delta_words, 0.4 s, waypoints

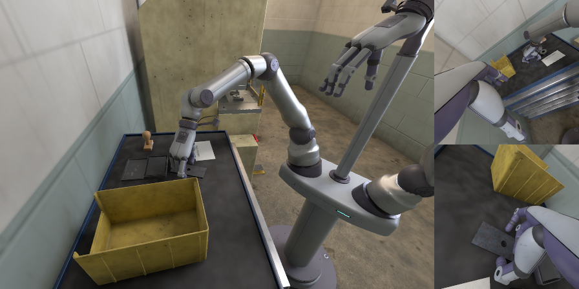R -88 474 514, 1 100 3, -33 3 -94, 31, tips 17 14 123, 26 87 123, 6 36 98, -11 31 88. L 318 135 456, 0 100 0, 96 0 28, 106, tips 17 12 136, 28 -115 137, 6 -116 138, -18 -116 134. Camera 1437, 2 57 82, 100 -4 0

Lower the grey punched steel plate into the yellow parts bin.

R down 11 away 2 tipaway 0 close 10t500507493i500495491m500500500r500500500 L right 0
